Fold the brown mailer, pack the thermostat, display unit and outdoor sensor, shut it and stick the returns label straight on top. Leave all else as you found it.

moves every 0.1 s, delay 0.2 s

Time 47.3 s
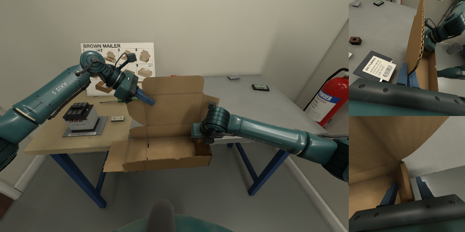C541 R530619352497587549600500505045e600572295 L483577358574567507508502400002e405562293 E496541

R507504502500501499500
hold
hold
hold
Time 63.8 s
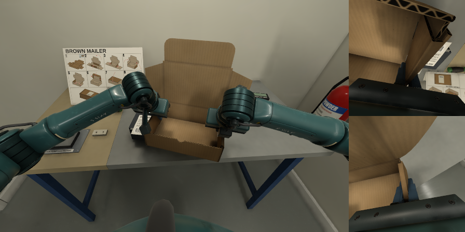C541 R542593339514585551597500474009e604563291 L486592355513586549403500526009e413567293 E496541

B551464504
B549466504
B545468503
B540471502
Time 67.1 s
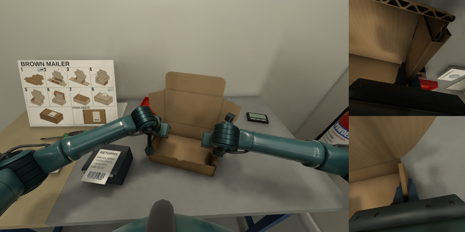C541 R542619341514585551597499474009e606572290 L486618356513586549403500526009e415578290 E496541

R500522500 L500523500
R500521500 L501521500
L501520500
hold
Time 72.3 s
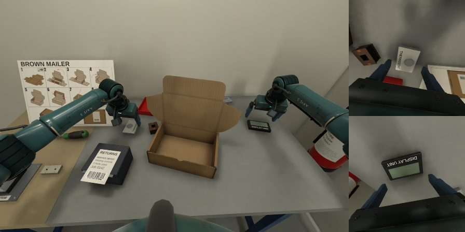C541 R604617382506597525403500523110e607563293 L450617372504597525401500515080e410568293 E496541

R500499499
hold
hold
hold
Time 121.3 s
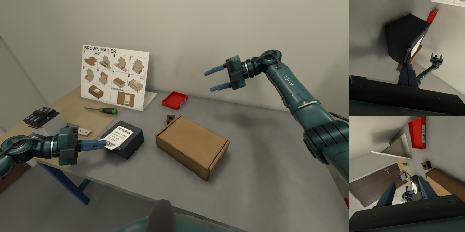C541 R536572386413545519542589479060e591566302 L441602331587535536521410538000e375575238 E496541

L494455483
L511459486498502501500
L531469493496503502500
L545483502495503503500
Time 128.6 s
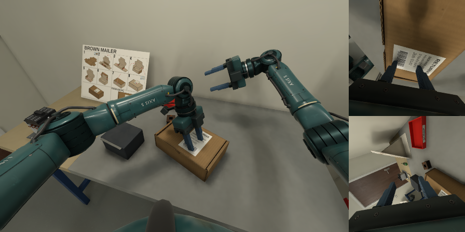C541 R536571386413545519542589480060e591566303 L521606333529593476564499577050e443561304 E496541

L492464500499500501500
L480463502
L467472505
L457480507e468496497
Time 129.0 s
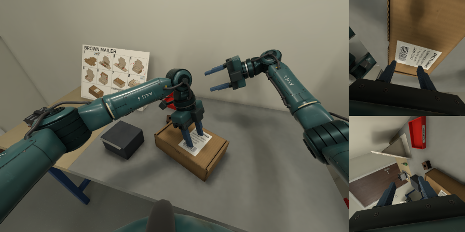C541 R536572386413545519542589480060e591566303 L519597332529593476564500577060e441557305 E496541

L454482508
L455483508
L455483508
L460485507
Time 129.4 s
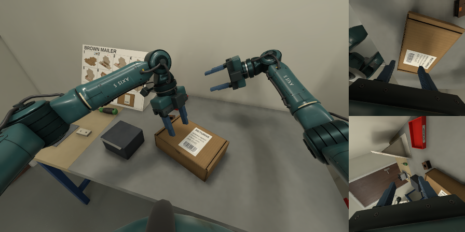C541 R536572386413545519542589480060e591566303 L506588334529593476564500577060e429553304 E496541

L470489505
L482494503
L493497501
hold
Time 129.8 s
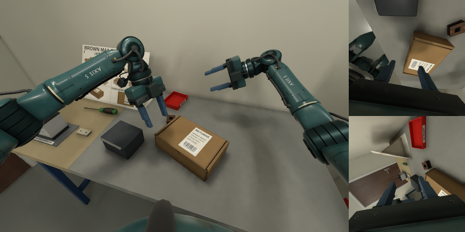C541 R536572386413545519542589480060e591566303 L487581338529593476564500577060e418551301 E496541

hold
L500500500
hold
hold
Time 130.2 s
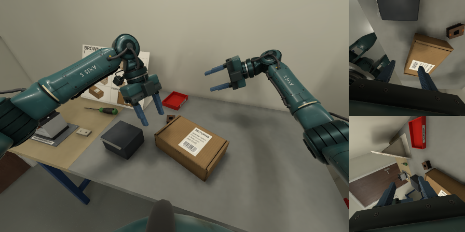C541 R536572386413545519542589480060e591566303 L485580338529593476564500577060e417550301 E496541

hold
hold
hold
hold
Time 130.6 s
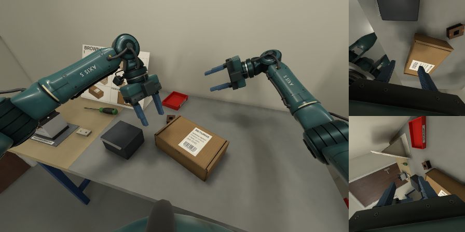C541 R536572386413545519542589480060e591566303 L485580338529593476564500577060e417550301 E496541

hold
hold
hold
hold
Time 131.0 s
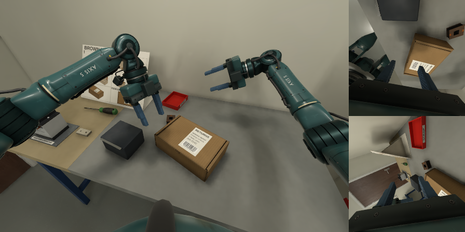C541 R536572386413545519542589480060e591566303 L485580338529593476564500577060e417550301 E496541

done
